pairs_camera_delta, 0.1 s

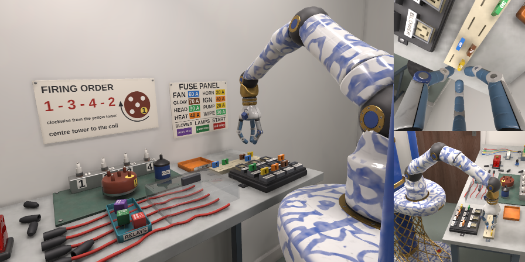R 227 39 939, 7 98 17, -56 -10 82, 23, tips 0 -20 147, 17 10 146, -17 10 146. Base. Camera 304, -6 -98 -17

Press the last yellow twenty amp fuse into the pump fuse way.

position x=-1 y=+25 z=+16 grip=-1 thumb thumb_x=+0 thumb_y=+0 thumb_z=+0 index index_x=+0 index_y=+0 index_z=+0 middle middle_x=-1 middle_y=+0 middle_z=+0
